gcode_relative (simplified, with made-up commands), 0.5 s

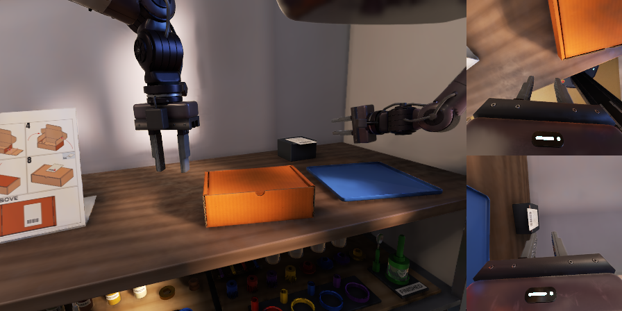R 597 -326 149, 95 26 -18, 17 4 98, 30. L 361 228 153, 0 0 -100, -50 -86 0, 42. Base. Camera -133 234 293, 93 -25 -26, -27 -96 -5

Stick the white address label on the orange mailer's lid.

T1 G91 G1 X33.5 Y7.8 Z-14.3
T2 G91 G1 X0.4 Y0.4 Z0.1
